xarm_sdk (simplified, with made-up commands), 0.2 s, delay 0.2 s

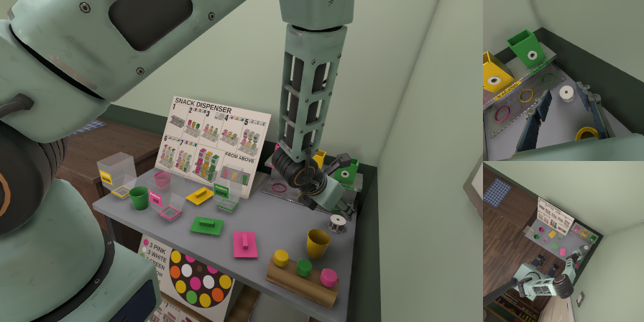R 554 -290 105, 66 -34 -66, -47 -88 -1, 61. Base. Camera -32 -270 506, 80 37 -48, 45 -89 5
arm.set_servo_cartesian([553.9, -289.7, 105.0, -179.3, -48.4, -28.4])
arm.set_gripper_position(374)
base.move(0.0, 0.0, 0.0)

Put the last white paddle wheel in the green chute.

arm.set_servo_cartesian([555.3, -291.5, 77.6, -180.8, -44.8, -29.5])
